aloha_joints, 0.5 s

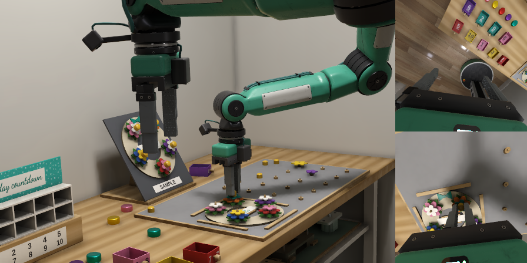R joints 5 26 -30 91 25 -83 52, 452 -258 53, 0 0 -100, -42 -91 0, 16. L joints 30 63 -44 116 64 -91 43, 467 363 310, 0 0 -100, 0 -100 0, 110. Torso joints 945. Base. Camera 236 1246 483, 19 -96 -18, -98 -19 -4
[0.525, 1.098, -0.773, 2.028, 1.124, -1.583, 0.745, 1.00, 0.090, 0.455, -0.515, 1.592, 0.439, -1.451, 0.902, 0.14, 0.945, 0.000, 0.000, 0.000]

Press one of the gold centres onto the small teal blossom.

[0.524, 1.099, -0.773, 2.028, 1.124, -1.582, 0.745, 1.00, 0.091, 0.455, -0.516, 1.592, 0.440, -1.455, 0.903, 0.24, 0.945, 0.000, 0.000, 0.000]
